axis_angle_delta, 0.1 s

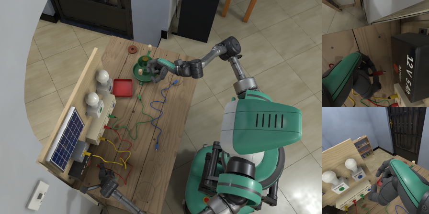R 579 -140 359, 61 54 -59, 66 -75 0, 13, tips 18 27 106, 17 67 108, 6 44 74, -10 40 66, -21 39 59. L 697 238 64, 49 -80 -36, 7 -37 93, 2, tips 18 -34 106, 19 -57 108, 7 -45 64, -10 -43 57, -22 -42 51. Base. Camera 382 490 1423, 9 -42 -90, -96 -28 4

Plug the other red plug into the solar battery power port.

right position: 0.0 0.0 0.0; gripper: 1.3; index: 0.0 0.0 0.0; middle: 0.0 0.0 0.0; ring: 0.0 0.0 0.0; little: 0.0 0.0 0.0
left position: 0.1 -0.1 0.1; rotation: 0.16 -0.85 -0.51 0.1; gripper: 0.0; thumb: 0.0 -0.3 -0.1; index: 0.1 0.4 -0.1; middle: 0.0 0.1 0.1; ring: -0.1 0.0 0.0; little: 0.1 0.1 0.1
base: 0.0 0.0 0.0
